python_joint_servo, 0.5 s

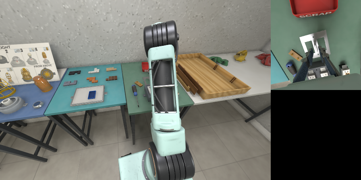R joints 6 40 -21 74 14 69 -22, 586 -187 66, 0 0 -100, -9 -100 0, 25. Torso joints 262. Base. Camera -2 114 550, 68 -18 -71, -26 -97 0
arm.servo_j([0.106, 0.697, -0.359, 1.287, 0.241, 1.203, -0.389])
arm.gripper.move(0.025)
torso.move(0.262)
base.move(0.000, 0.000, 0.000)

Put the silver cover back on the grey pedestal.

arm.servo_j([0.108, 0.705, -0.354, 1.306, 0.243, 1.173, -0.395])
